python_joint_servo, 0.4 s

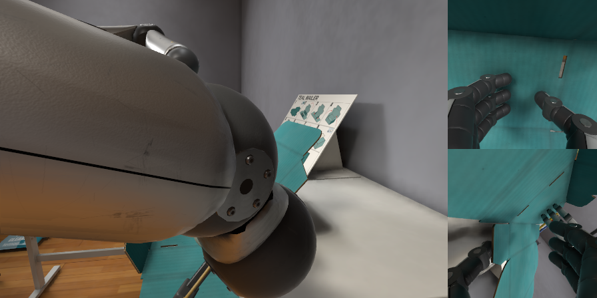R joints 74 53 -96 81 -35 44 -9, 581 -159 58, 1 87 -50, -77 33 55, 70, tips 0 -45 145, 23 42 147, 0 42 146, -23 43 147. L joints 97 16 -112 92 -69 5 76, 525 60 20, 1 0 -100, -1 100 0, 30, tips 0 25 145, 23 -22 146, 0 -22 146, -23 -22 146. Torso joints 735. Base. Camera 538 -509 269, 12 97 -22, 99 -12 -1
right.servo_j([1.298, 0.921, -1.669, 1.421, -0.613, 0.768, -0.154])
right.gripper.move(0.070)
right.move_thumb(0.000, -0.045, 0.145)
right.move_index(0.023, 0.042, 0.147)
right.move_middle(0.000, 0.042, 0.146)
right.move_ring(-0.023, 0.043, 0.147)
left.servo_j([1.684, 0.282, -1.959, 1.613, -1.208, 0.086, 1.333])
left.gripper.move(0.030)
left.move_thumb(0.000, 0.025, 0.145)
left.move_index(0.023, -0.022, 0.146)
left.move_middle(0.000, -0.022, 0.146)
left.move_ring(-0.023, -0.022, 0.146)
torso.move(0.735)
base.move(0.000, 0.000, 0.000)

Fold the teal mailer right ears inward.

right.servo_j([1.306, 0.989, -1.640, 1.623, -0.587, 0.658, -0.057])
right.gripper.move(0.069)
right.move_thumb(0.000, -0.044, 0.145)
right.move_index(0.023, 0.043, 0.147)
right.move_middle(0.000, 0.043, 0.146)
left.servo_j([1.666, 0.278, -1.971, 1.600, -1.193, 0.074, 1.324])
left.move_index(0.023, -0.023, 0.147)
left.move_middle(0.000, -0.023, 0.146)
left.move_ring(-0.023, -0.024, 0.147)
torso.move(0.738)
